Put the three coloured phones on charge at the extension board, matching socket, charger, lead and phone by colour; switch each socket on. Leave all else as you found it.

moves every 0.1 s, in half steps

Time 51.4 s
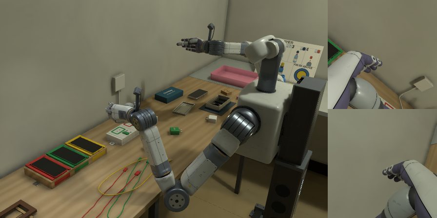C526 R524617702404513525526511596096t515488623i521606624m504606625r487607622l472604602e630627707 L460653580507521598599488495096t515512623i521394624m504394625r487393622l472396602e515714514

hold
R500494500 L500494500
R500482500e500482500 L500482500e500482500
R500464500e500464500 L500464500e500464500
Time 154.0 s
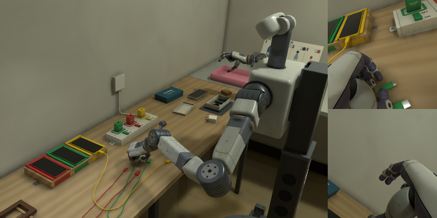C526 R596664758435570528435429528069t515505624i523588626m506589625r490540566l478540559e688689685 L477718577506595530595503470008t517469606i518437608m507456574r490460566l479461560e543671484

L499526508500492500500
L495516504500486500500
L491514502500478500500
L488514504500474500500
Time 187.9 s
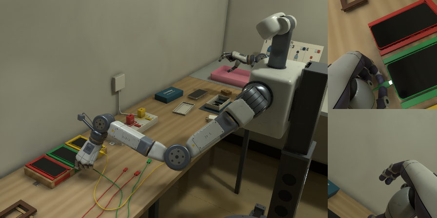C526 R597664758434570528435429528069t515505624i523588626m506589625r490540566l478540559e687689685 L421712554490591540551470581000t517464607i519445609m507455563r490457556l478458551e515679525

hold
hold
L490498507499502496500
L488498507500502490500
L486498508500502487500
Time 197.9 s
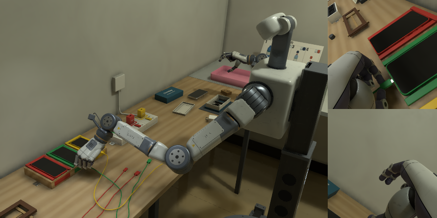C526 R597664758434570528435429528069t515505624i523588626m506589625r490540566l478540559e687689685 L421712552484598513565501576000t512466607i519445609m507457569r490459562l478461556e516680522

L487502512504496502500
L487500512
Ll501499499
L488500511
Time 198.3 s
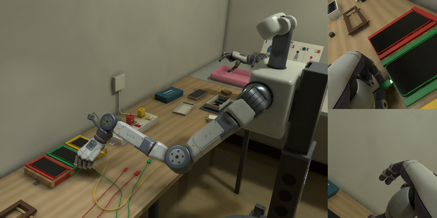C526 R597664758434570528436429528069t515505624i523588626m506589625r490540566l478540559e687689685 L421712552483598514564500577000t511466607i519445609m507457569r490459561l479460556e516680523

hold
hold
L487500512499498498500m500500499
L484498515r500500499
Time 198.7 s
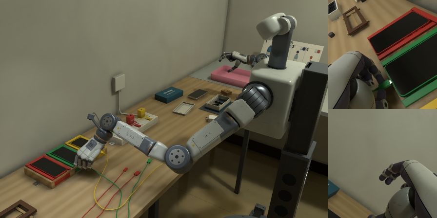C526 R597664758434570528435429528069t515505624i523588626m506589625r490540566l478540559e688689685 L420712553483597514564500577001t514467608i518444609m507457569r490459561l479460555e516680524

L485500514499498496500t503493497i501506497m500499498l500500499
L488500511m500499498r499499498l500500498
Lt501493497m500499498r499499498
Li502507496m500500498r500499498l500499498
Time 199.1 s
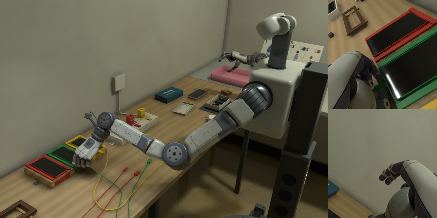C526 R597664758434570528435429528069t515505624i523588626m506589625r490540566l478540559e688689685 L419712554485598513563499578001t515467607i518444609m507455567r490458559l479460554e514679527

L495500506t502493497m500500497r500499498
Li501508496r500499498l500499498
Lt502491496i501508496r500499498
Lt501496498i501504498r500500499
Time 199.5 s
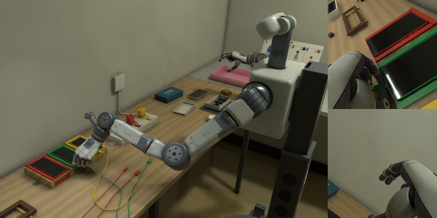C526 R596664758434570528435429528069t515505624i523588626m506589625r490540566l478540559e688689685 L419712554485598513563499578001t514466607i519445609m507456564r490457557l478458552e514679527

L498500504500500500500t501500500i501500500m500500501r500501501l500500501
L498500501t500503500i500498500
L497502500t500505501i500496499r500500501
hold
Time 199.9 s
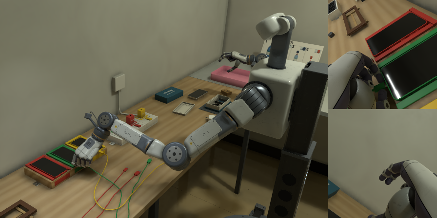C526 R596664758435570528435429528069t515505624i523588626m506589625r490540566l478540559e688689685 L419712554484598513563499578005t514469607i519443608m507456565r490458558l478458552e514679526

L500500500t500502500i500497500
L502500499501500502500t500498499i500498501
L505500496504496505500
L511500492507494510500i500499501
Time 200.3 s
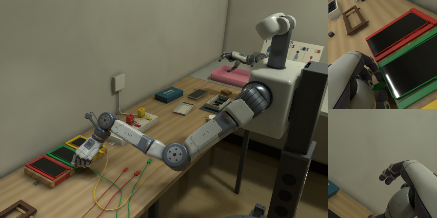C526 R596664758435570528435429528069t515505624i523588626m506589625r490540566l478540559e688689685 L419712554483598514562499578007t514469607i519440609m507455565r490458558l478458552e515679526

L517500490510492513500t501499500i500497500m500500502r500501502l500501501e523512468
L519500488509492516500t502499500i499498499m500501505r500502503e526512465
L517500490509492516500t503499500i499499499m500501507r500502504l501502503
L513502490508492511500r500502503l501501503
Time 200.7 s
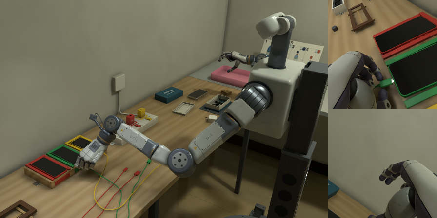C526 R596664758435570528435429528069t515505624i523588626m506589625r490540566l478540559e687689685 L422712552473594519558500582006t516468607i518438608m507457570r490459561l478460554e520682519

L508500494506494508500m499500504r500501503l500500502
L505500496i500501500l500500502
Lr500500502
Lm500500501l500500502
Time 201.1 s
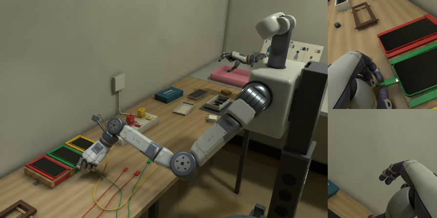C526 R596664758435570528435429528069t515505624i523588626m506589625r490540566l478540559e687689685 L423712551469593521555500583005t517468607i518438608m506457573r490461564l478460557e522683517

Lr500499502
Ll500500502
Lt500495500i500505500l501501502
L501500502
L502502503i501506499
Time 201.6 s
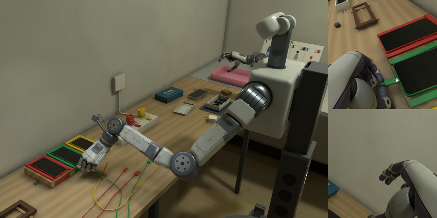C526 R596664758435570528435429528069t515505624i523588626m506589625r490540566l478540559e687689685 L423712551469593521555500583000t517464607i518442608m506457574r490460566l479461560e522683517

Li501506499
hold
Lt501498499i500499500
Lt502492495i502509495m500500499r500500499l500500498
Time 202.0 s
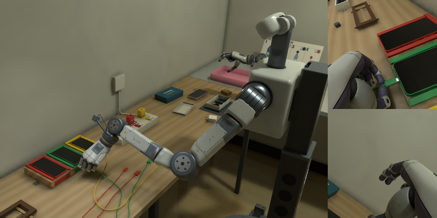C526 R596664758435570528435429528069t515505624i523588626m506589625r490540566l478540559e687689685 L423713551469593521555500583000t517463607i519445608m506457574r490460566l479461560e522683518

L497500502t502486490i503515490m500500497r500500497
L494500505t502486491l501500497
L493498508501500502500t502484490i502517489m500500497r500500497
Lt503481487i504519486m500500497r500500497l501499497
